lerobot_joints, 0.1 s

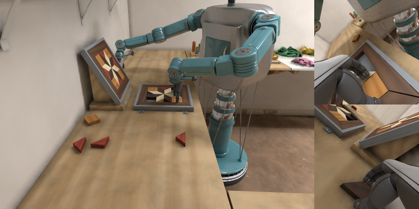R joints 64 43 -49 34 101 -70 -82, 576 -429 22, 0 1 -100, 56 83 1, 46, tips 15 16 124, 21 77 125, 4 77 125. L joints 78 30 -91 89 108 -62 -70, 419 56 45, 1 0 -100, 49 87 0, 60, tips 15 -9 125, 21 -83 126, 4 -84 125. Torso joints 297. Base. Camera 959 889 519, -40 -79 -47, -89 45 0
{"right_j1.pos": 64.3, "right_j2.pos": 42.8, "right_j3.pos": -48.7, "right_j4.pos": 33.7, "right_j5.pos": 100.6, "right_j6.pos": -70.4, "right_j7.pos": -81.7, "right_grip.pos": 48, "right_thumb_x.pos": 15.0, "right_thumb_y.pos": 16.3, "right_thumb_z.pos": 124.4, "right_index_x.pos": 21.3, "right_index_y.pos": 77.0, "right_index_z.pos": 125.3, "right_middle_x.pos": 3.9, "right_middle_y.pos": 77.1, "right_middle_z.pos": 125.2, "left_j1.pos": 78.0, "left_j2.pos": 29.6, "left_j3.pos": -91.2, "left_j4.pos": 89.2, "left_j5.pos": 107.8, "left_j6.pos": -62.3, "left_j7.pos": -70.2, "left_grip.pos": 62, "left_thumb_x.pos": 15.2, "left_thumb_y.pos": -8.8, "left_thumb_z.pos": 124.6, "left_index_x.pos": 21.3, "left_index_y.pos": -83.5, "left_index_z.pos": 125.6, "left_middle_x.pos": 3.9, "left_middle_y.pos": -84.0, "left_middle_z.pos": 125.3, "t1.pos": 296.9, "forward.pos": 0.0, "left.pos": 0.0, "turn_left.pos": 0.0}

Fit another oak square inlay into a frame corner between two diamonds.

{"right_j1.pos": 64.3, "right_j2.pos": 42.9, "right_j3.pos": -48.8, "right_j4.pos": 34.0, "right_j5.pos": 100.5, "right_j6.pos": -70.3, "right_j7.pos": -81.5, "right_grip.pos": 37, "right_thumb_x.pos": 15.0, "right_thumb_y.pos": 21.3, "right_thumb_z.pos": 124.4, "right_index_x.pos": 21.3, "right_index_y.pos": 72.0, "right_index_z.pos": 125.3, "right_middle_x.pos": 3.9, "right_middle_y.pos": 72.1, "right_middle_z.pos": 125.2, "left_j1.pos": 79.4, "left_j2.pos": 31.0, "left_j3.pos": -90.1, "left_j4.pos": 90.9, "left_j5.pos": 108.3, "left_j6.pos": -63.2, "left_j7.pos": -68.4, "left_grip.pos": 56, "left_thumb_x.pos": 15.2, "left_thumb_y.pos": -12.8, "left_thumb_z.pos": 124.6, "left_index_x.pos": 21.3, "left_index_y.pos": -81.5, "left_index_z.pos": 125.6, "left_middle_x.pos": 3.9, "left_middle_y.pos": -82.0, "left_middle_z.pos": 125.3, "t1.pos": 297.0, "forward.pos": 0.1, "left.pos": 0.2, "turn_left.pos": 0.0}
